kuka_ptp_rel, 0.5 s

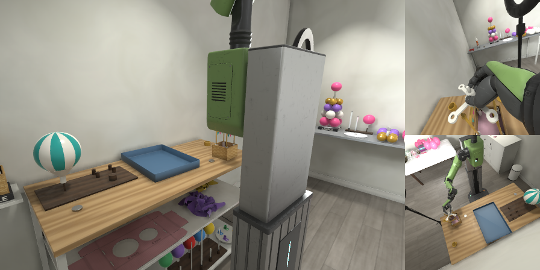R joints 14 50 105 -80 119, 567 -521 313, 78 -12 -61, -11 -99 5, 17, tips 15 29 124, 24 60 126, 6 61 125, -10 43 56. Torso joints 762. Base. Camera -376 535 521, 72 -65 -25, -67 -74 1

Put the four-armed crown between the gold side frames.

PTP_REL {A1 -0.96, A2 0.59, A3 -3.49, A4 3.79, A5 0.77}
GRIP(1.9)
